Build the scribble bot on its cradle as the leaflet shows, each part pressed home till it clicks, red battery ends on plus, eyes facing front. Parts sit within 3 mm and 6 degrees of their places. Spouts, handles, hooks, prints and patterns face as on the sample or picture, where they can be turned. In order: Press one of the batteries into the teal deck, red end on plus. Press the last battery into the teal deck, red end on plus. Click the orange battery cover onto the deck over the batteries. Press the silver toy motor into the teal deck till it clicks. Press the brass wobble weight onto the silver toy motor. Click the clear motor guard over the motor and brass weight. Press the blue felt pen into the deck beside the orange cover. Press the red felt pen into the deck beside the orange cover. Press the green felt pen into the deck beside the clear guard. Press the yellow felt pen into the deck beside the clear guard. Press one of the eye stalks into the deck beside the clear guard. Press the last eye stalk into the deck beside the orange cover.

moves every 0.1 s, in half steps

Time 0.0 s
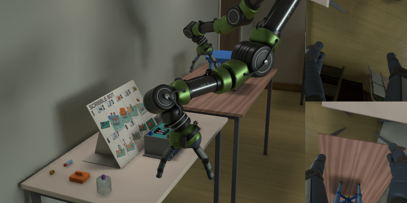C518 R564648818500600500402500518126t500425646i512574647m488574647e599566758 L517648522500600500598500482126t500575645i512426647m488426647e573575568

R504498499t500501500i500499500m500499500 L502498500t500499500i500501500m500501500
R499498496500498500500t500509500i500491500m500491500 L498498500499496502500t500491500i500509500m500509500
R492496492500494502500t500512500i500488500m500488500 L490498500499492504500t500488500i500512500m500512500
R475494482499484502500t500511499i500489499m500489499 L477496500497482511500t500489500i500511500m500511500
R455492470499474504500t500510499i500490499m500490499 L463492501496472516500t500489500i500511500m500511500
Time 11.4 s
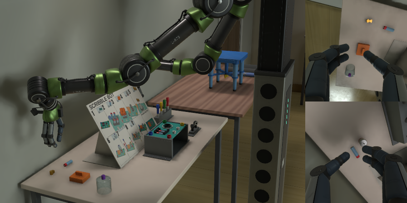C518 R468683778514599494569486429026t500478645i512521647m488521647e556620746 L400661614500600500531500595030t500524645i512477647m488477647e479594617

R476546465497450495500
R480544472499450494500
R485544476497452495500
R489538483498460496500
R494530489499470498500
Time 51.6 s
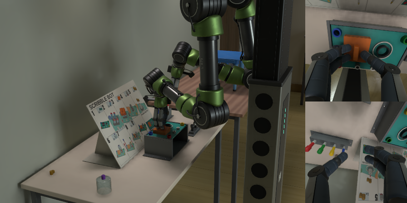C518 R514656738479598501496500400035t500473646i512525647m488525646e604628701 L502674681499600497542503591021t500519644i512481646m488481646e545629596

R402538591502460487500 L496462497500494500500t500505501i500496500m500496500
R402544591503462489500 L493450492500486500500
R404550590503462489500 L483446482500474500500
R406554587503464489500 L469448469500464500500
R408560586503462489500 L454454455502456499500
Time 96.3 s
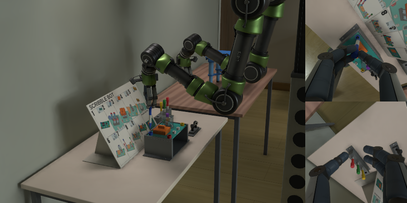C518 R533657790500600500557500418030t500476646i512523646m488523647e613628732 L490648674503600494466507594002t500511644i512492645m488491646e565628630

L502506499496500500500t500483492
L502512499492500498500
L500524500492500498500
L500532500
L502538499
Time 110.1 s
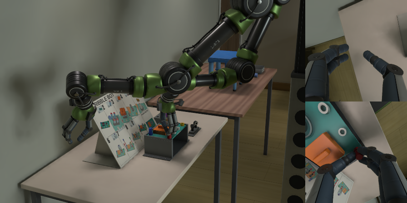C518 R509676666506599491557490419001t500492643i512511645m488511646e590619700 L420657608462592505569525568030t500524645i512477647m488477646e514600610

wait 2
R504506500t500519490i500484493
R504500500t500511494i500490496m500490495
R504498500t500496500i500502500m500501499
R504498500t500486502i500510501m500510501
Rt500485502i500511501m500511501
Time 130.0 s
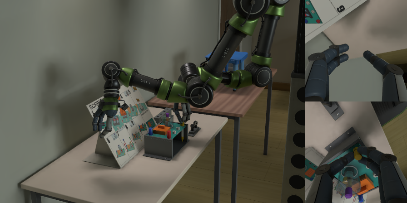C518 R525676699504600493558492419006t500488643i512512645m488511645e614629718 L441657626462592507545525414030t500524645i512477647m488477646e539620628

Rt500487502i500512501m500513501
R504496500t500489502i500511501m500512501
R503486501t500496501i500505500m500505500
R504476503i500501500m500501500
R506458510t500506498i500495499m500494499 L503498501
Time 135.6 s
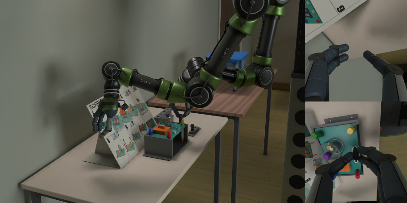C518 R523665687497600503590504456006t500488644i512511646m488510647e616629716 L442657626462592507545525414030t500524645i512477647m488477646e539620628

R485512490
R496508497
hold
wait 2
R503500501501500502500
R503504501501496502500
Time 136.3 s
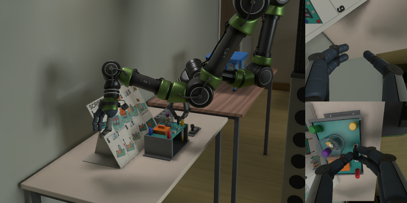C518 R521667686497600502591504459006t500488644i512511646m488510647e615629716 L442657626462592507545525414030t500524645i512477647m488477646e539620628

R503508501502494503500
R503512501501492502500
R503514501
R503514501501496502500
R503516501
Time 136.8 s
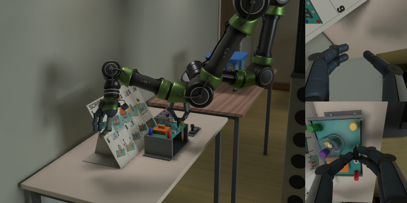C518 R521669686496600503592505462006t500488644i512511646m488510647e616629716 L442657626462592507545525414030t500524645i512477647m488477646e539620628

R503514501
R503514501t500508497m500491496
R503510501
hold
hold
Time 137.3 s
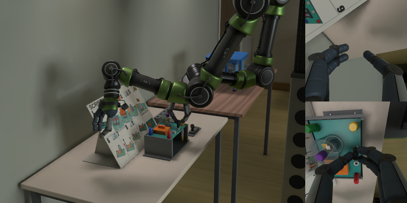C518 R521672686495600503593506462006t500487645i512511646m488510646e617629717 L442657626462592507545525414030t500524645i512477647m488477646e539620628

hold
Rt500508497i500494498m500493497
R501498502t500503499i500497499m500497499
Rt500499500i500501500m500501500
Rt500498500i500502500m500502500
R503498501t500497500i500503500m500503500
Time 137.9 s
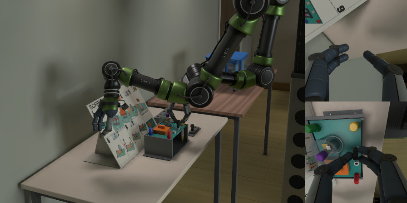C518 R521672686495600503593506462010t500485645i512513646m488512647e616629717 L442657626462592507545525414030t500524645i512477647m488477646e539620628

R503496501t500497500i500504500m500504500
R503488501m500503500
R503478501t500499500i500500499m500499500
R501470502495500496500t500502500i500499500m500501500
R501466502495500491500t500501500
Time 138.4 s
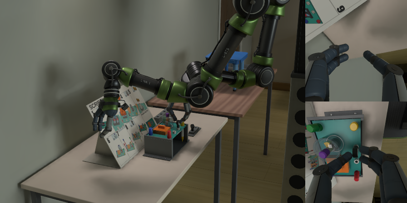C518 R521669686496600502593504462014t500484645i512515646m488514647e616629717 L442657626462592507545525414030t500524645i512477647m488477646e539620628

R501474502495500491500i500500501
hold
R503492501
hold
hold
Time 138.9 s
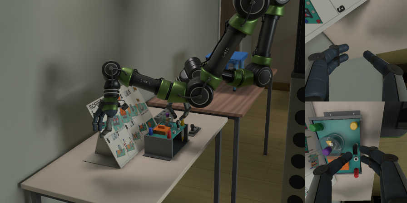C518 R521666686499600500593501463014t500484645i512515647m488515647e614629716 L442657626462592507545525414030t500524645i512477647m488477646e539620628

hold
R501500502t500503501i500495500m500496500
R501502502t500504501m500495500
Rt500504500i500494500m500495500
R503502501t500506500i500494500m500495500
R503502501t500506500i500494500m500495500
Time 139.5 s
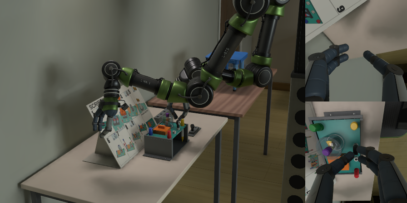C518 R521666686499600500593501462004t500489646i512509647m488510647e614629716 L442657626462592507545525414030t500524645i512477647m488477646e539620628

R503504501t500505500m500495500
R503510501t500502499i500497499m500498499
R503514501t500506497i500495498m500495498
R503520501t500509496i500492497m500493497
R503520501t500510496i500491496m500492497
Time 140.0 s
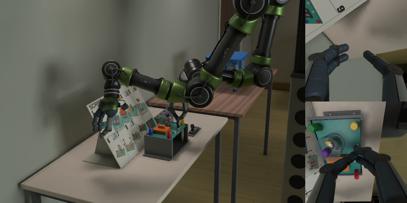C518 R521668686499600501593501463000t500495644i512503646m488504646e614629716 L442657626462592507545525414030t500524645i512477647m488477646e539620628

hold
R506518499499500498500
hold
hold
R507506501 L504490503500504500500t500497500i500504500m500504500
R507496501499502498500t500508497i500493497m500495498 L508482507497510499500t500495499i500504499m500504499
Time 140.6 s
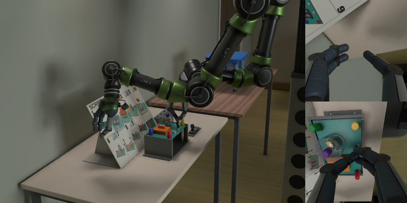C518 R520668686499600500593502462000t500496644i512503646m488503645e614629716 L442657626462592507545525414029t500523645i512477647m488478646e539620628

R511480508498510497500t500501499i500500499m500501499 L519472517496520500500t500498500i500503500m500502500
R519464517497522495500t500490501i500512501m500512501 L530464529494532501500t500494498i500505499m500504499
R529456534497534495500t500484501i500516501m500513501 L549462546494540501500t500488495i500510497m500509497
R538458552497542495500t500482501i500518501m500517501 L563464559492544502500t500499500i500501500m500501500
R548466569496548493500t500489501 L579470575492546502500t500505502i500497501m500497501
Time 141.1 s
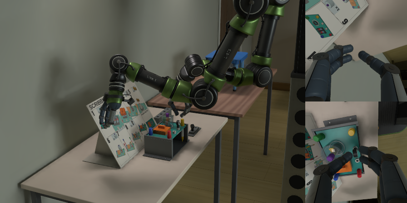C518 R524663690501600499586498449018t500481645i512516647m488515646e615629717 L448651632464592511527522406011t500513642i512486645m488485644e545622629

R556470583496550493500 L587476586492546502500
R565472599494552494500 L597482595493546504500i500497501m500498501
R575474609494550494500t500499500 L602488601493546504500m500499501
R583476619494550494500 L606492603493544504500
R586478624494548494500 L607496605495542503500
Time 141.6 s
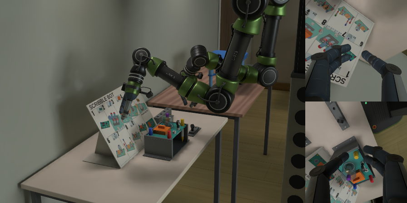C518 R536657709504600494564493424030t500476646i512523647m488523646e623630721 L466648650465592517496516401022t500520645i512481646m488480647e560627631

R587480626495548496500 L607500605495540503500
R587482626495546496500 L607504605497538502500
R587484626495546496500 L606508603497538502500
R588486627495544496500 L606512603497536502500
R588488627495544496500 L606516603496536500500
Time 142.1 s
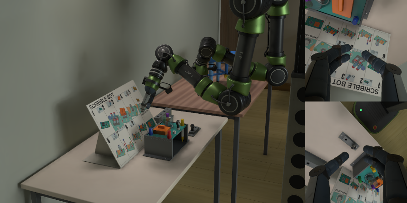C518 R552654734504599488537487408030t500476646i512523647m488523646e636630723 L486648671469592522471512405022t500520645i512481646m488480647e573630629

R588492627494544497500 L604518604495536498500
R588494627495546498500 L603522603494538497500
R586496628495548498500 L603524603494538497500
R583498623495550498500 L602528601493538495500
R580502618495550498500 L602532601493538495500
